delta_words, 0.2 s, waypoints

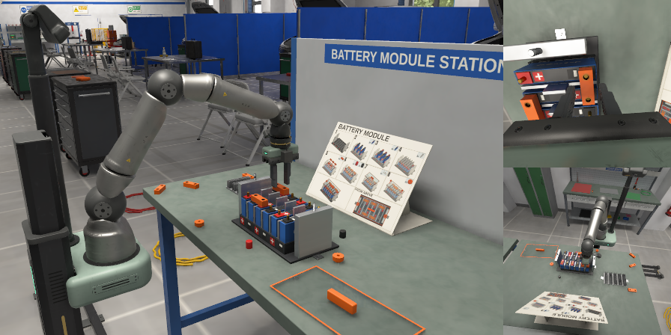R 85 499 1385, 0 100 0, 85 0 52, 38. Base. Camera 634, -1 31 95, 100 2 0

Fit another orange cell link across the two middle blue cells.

R left 4 up 25 away 19 B500500500
